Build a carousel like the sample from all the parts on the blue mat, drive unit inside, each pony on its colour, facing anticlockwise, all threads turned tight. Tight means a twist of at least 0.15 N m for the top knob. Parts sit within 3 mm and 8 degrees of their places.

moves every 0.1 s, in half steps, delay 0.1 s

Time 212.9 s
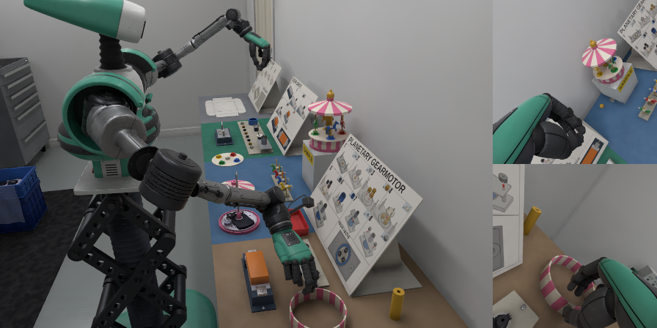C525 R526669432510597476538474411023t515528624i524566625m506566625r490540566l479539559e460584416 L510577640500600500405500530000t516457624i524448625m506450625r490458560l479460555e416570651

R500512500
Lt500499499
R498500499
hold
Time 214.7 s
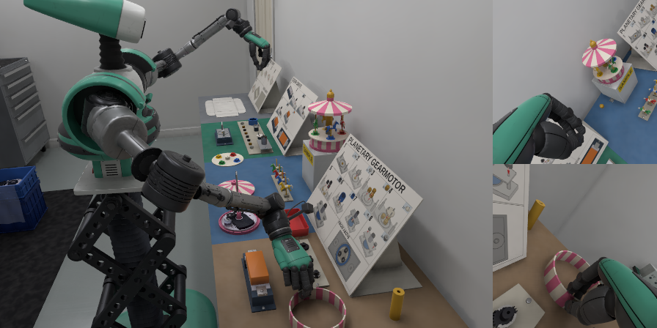C525 R526671431510597476538474411000t515538624i524553626m506553626r490540565l479539559e460585417 L510577640500600500405500530000t516457624i524448625m506450625r490458560l479460555e416570651

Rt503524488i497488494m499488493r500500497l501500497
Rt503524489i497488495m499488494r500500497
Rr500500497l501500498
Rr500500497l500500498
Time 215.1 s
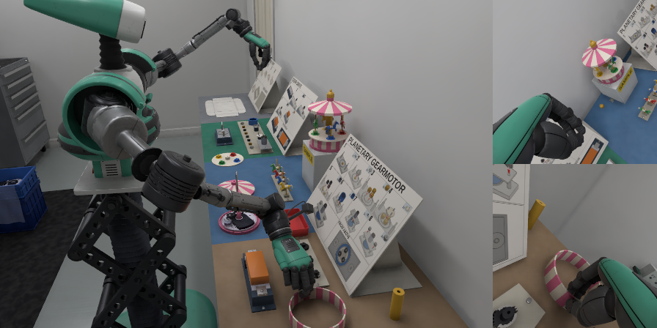C525 R526671431510597476538475411000t516540623i524553625m508552625r490540562l479539556e460585417 L510577640500600500405500530000t516457624i524448625m506450625r490458560l479460555e416570651

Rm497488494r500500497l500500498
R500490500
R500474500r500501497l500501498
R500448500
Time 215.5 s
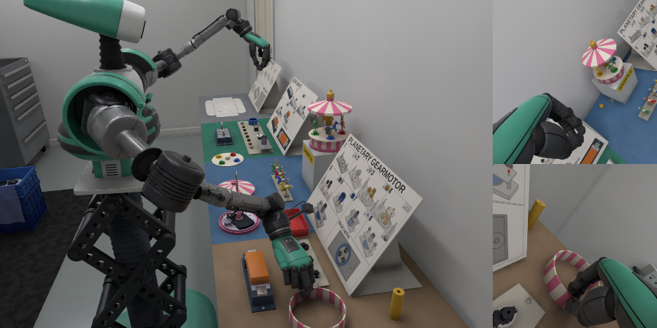C525 R526670432510597477538475411000t516539624i524552625m509552625r490540559l479540554e460584416 L510577640500600500405500530000t516457624i524448625m506450625r490458560l479460555e416570651

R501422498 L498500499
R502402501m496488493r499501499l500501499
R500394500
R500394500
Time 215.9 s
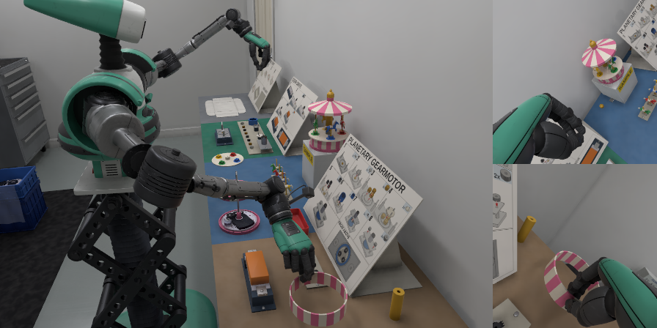C525 R526653432510597477538475411000t515539624i524553625m504552625r490541557l478541552e455577411 L510577640500600500405500530000t516457624i524448625m506450625r490458560l479460555e415570651

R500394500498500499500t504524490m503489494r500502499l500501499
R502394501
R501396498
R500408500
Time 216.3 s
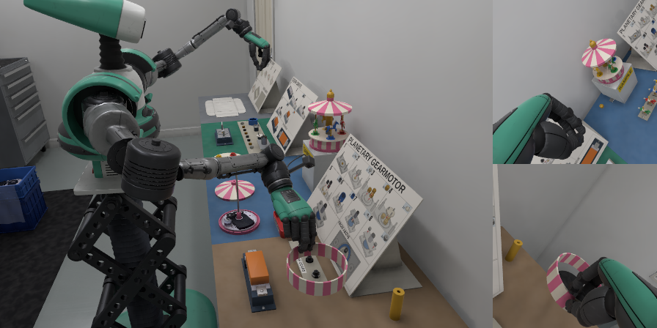C525 R526632432511597476538474411000t515539624i523553626m503551625r490543556l478542551e451572408 L510577640500600500405500530000t516457624i524448625m506450625r490458560l479460555e415570651

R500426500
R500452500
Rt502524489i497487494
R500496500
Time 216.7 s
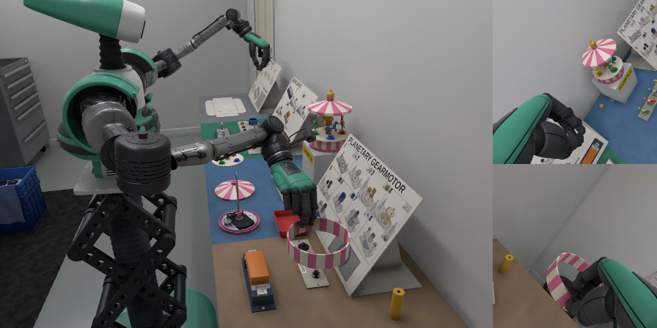C525 R526618432510597476538474411000t515539624i523553626m503551625r490543556l478542551e450570407 L510577640500600500405500530000t516457624i524448625m506450625r490458560l479460555e415570651

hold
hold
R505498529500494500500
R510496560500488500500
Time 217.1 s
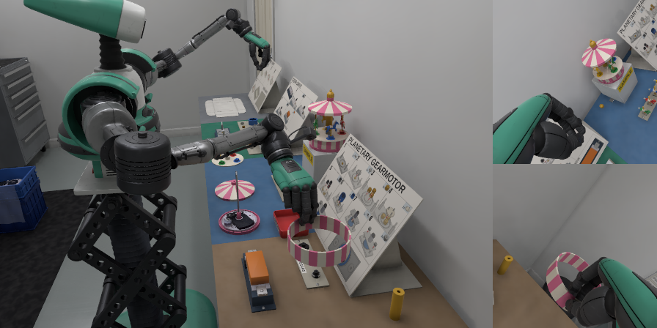C525 R526618432510597476538474411000t515539624i523553625m503551625r490543556l478542551e451570408 L510577640500600500405500530000t516457624i524448625m506450625r490458560l479460555e416570651

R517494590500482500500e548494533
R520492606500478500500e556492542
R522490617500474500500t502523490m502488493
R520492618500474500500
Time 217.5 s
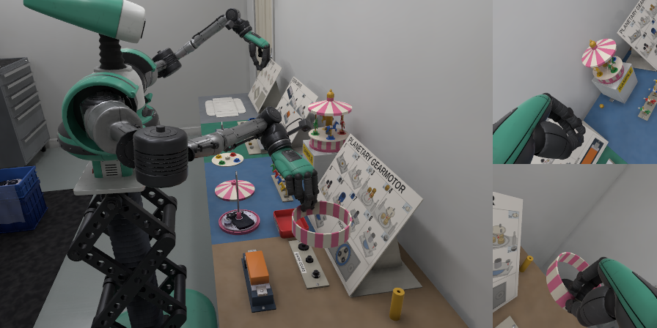C525 R530617451513597478550474417000t515539624i523553625m503551625r490543556l478542551e462569416 L510577640500600500405500530000t516457624i524448625m506450625r490458560l479460555e415570651

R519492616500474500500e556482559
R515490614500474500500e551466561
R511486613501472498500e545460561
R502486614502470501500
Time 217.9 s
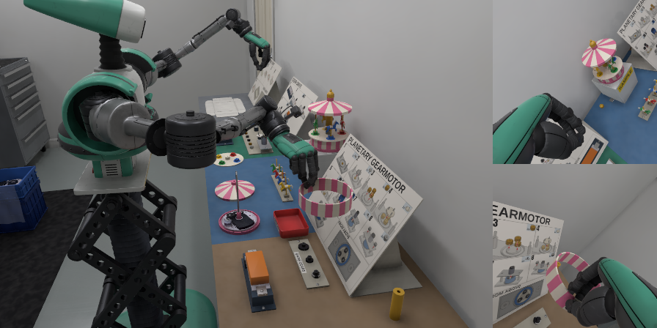C525 R534615475517596480564474428000t515539624i523553625m504551625r490543556l478542551e473563429 L510577640500600500405500530000t516457624i524448625m506450625r490458560l479460555e415570651

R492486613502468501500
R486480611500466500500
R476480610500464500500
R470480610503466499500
